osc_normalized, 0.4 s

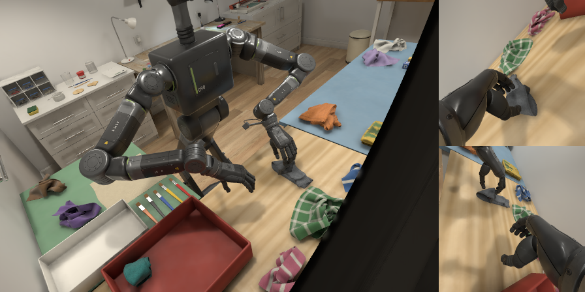R 375 -191 918, 4 4 -100, 58 82 5, 59, tips 15 10 124, 21 84 125, 4 84 125, -13 85 122, -27 87 110. L 375 63 857, 18 -5 -98, -94 29 -19, 42, tips 15 -18 124, 21 -75 125, 4 -75 125, -13 -76 122, -28 -78 109. Base. Camera 843 -561 1619, -63 44 -64, 68 72 -17

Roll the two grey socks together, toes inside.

[0.000, 0.000, 0.000, 0.000, 0.000, 0.000, -0.23, 0.000, 0.000, 0.000, 0.000, 0.000, 0.000, 0.000, 0.000, 0.000, 0.000, 0.000, 0.000, 0.000, 0.000, 0.000, -0.036, 0.014, -0.137, -0.076, -0.246, -0.009, 0.13, 0.000, -0.007, 0.000, 0.000, 0.000, 0.000, 0.000, 0.000, 0.000, 0.000, 0.013, 0.000, 0.000, 0.013, 0.000, 0.000, 0.000, 0.000]
